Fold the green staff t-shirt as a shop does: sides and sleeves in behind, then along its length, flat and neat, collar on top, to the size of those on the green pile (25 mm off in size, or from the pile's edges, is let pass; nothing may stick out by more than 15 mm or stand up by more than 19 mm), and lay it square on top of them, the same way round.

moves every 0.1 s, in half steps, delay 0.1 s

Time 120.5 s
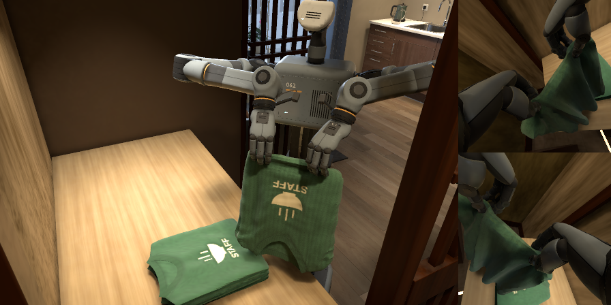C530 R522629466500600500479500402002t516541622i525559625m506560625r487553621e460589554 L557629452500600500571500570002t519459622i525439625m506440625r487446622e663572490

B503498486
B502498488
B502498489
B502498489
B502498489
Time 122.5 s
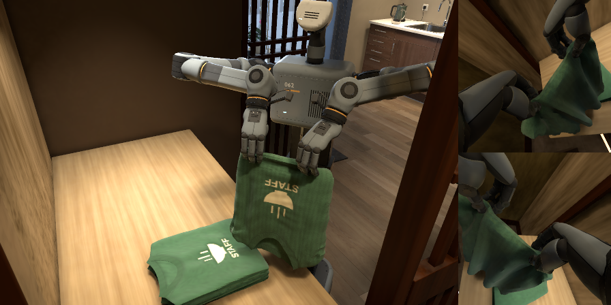C530 R519629468500600500476500403002t516541622i525559625m506560625r487553621e459589557 L553629452500600500573500568002t519459622i525439625m506440625r487446622e660572487

hold
B500500500
hold
hold
hold
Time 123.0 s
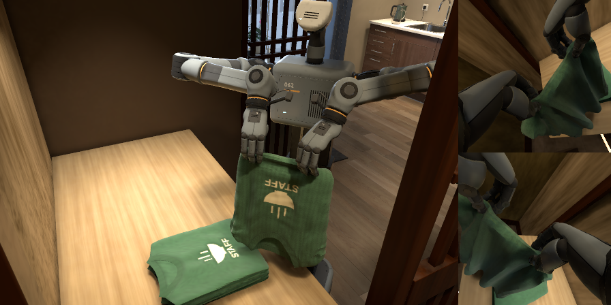C530 R518629468500600500477500403002t516541622i525559625m506560625r487553621e459589557 L552629452500600500573500568002t519459622i525439625m506440625r487446622e660572487

hold
hold
hold
hold
hold
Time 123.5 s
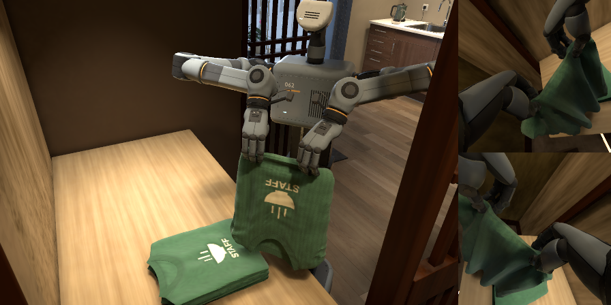C530 R519629468500600500477500403002t516541622i525559625m506560625r487553621e459589557 L553629452500600500573500568002t519459622i525439625m506440625r487446622e660572487

hold
hold
hold
hold
hold
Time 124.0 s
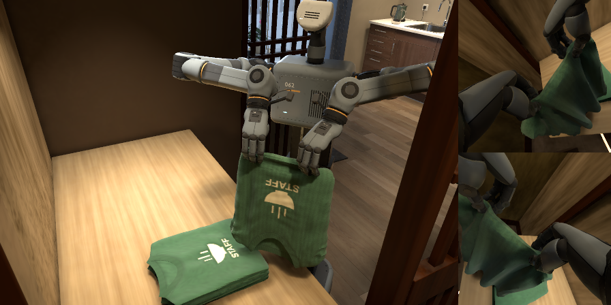C530 R519629468500600500477500403002t516541622i525559625m506560625r487553621e459589557 L553629452500600500573500568002t519459622i525439625m506440625r487446622e660572487

hold
hold
hold
hold
hold
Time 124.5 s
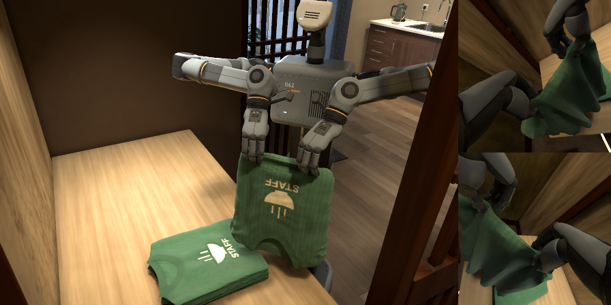C530 R519629468500600500477500403002t516541622i525559625m506560625r487553621e459589557 L553629452500600500573500568002t519459622i525439625m506440625r487446622e660572487

hold
hold
hold
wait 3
B500500497
B500500488
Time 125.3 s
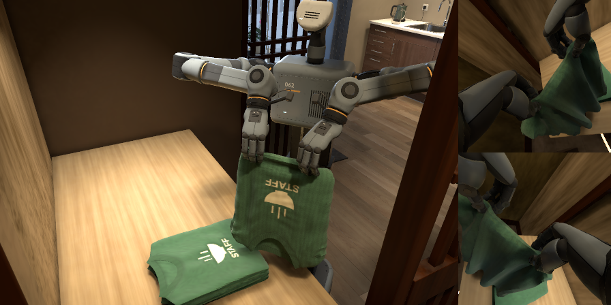C530 R519629468500600500476500403002t516541622i525559625m506560625r487553621e459589557 L552629452500600500573500568002t519459622i525439625m506440625r487446622e660572487

B500500473
L497500503 B500500457
R493500504 B500500444
L492498503 B500500435
L494498503 B500500430
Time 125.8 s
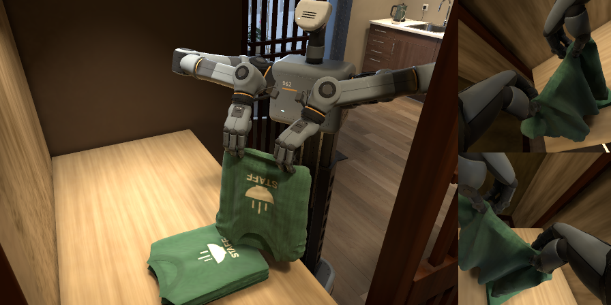C530 R500629480500600500461500408002t516541622i525559625m506560625r487553621e456589578 L531629459500600500584500555002t519458622i525439625m506441625r487446622e642572475

Rr500499500 B500500429
R501498501 B499500431
B499500436
B499500445
B499500458
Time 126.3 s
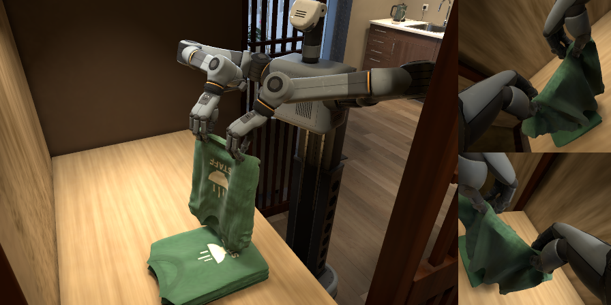C530 R477629504500600500439500421002t516541622i525559625m506560625r487553621e459589610 L501629476500600500595500533002t520458622i525439625m506441625r487446621e613572464

B499500473
R503500497 L504500496 B500500488
R505498494 L507500493 B507500498
B518500502
B526500503
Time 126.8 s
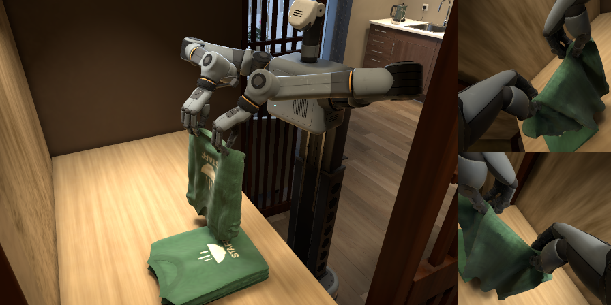C530 R471628508500600499435499424002t515541622i525559624m506560625r487553621e458589614 L494628479500600499596501527002t520458622i525439625m506441625r487447621e604572460

B525500504
B515500505
R500500503
hold
hold
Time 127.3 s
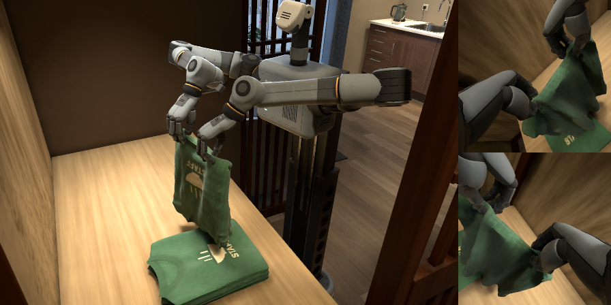C530 R463630500501600500436501424002t515541622i525559624m506560625r487553621e452589609 L487630472501600500596499528002t520458622i525439625m506441625r487447621e600572456

hold
hold
hold
hold
hold
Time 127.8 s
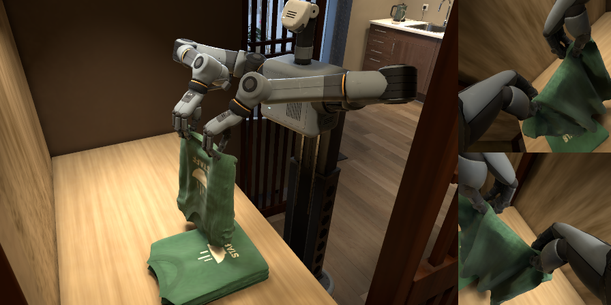C530 R464630502500600500435500424002t515541622i525559624m506560625r487553621e452589609 L487629473500600500596500528002t520458622i525439625m506441625r487447621e600572456

hold
hold
hold
R497502500 L497502500
hold
